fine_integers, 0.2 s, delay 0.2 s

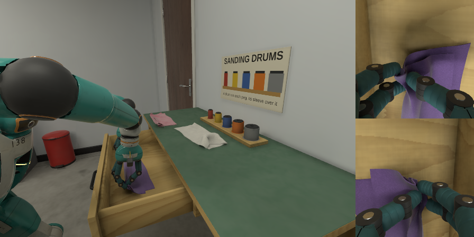R 453 -119 781, -15 -1 -99, -99 -1 15, 0, tips 0 0 144, 12 11 148, -12 20 145. L 459 110 779, -14 -1 -99, 99 1 -14, 1, tips 0 -2 143, 12 -24 145, -12 -15 148. Base. Camera 465 -664 1160, 31 91 -28, 94 -34 -5
45318,-11942,78086,21444,-21305,-1581,0,0,-33,14423,1151,1104,14848,-1152,2023,14477,45897,10960,77876,-21447,-21594,1569,85,0,-166,14337,1152,-2441,14545,-1151,-1482,14820,0,0,0

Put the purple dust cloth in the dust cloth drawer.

44290,-11978,76306,21316,-21182,-1827,40,0,1321,13684,1152,-767,14028,-1152,1590,14367,44912,10939,76061,-21302,-21469,1803,0,0,-1366,13676,1152,-1919,14397,-1151,460,14059,5,-15,-1
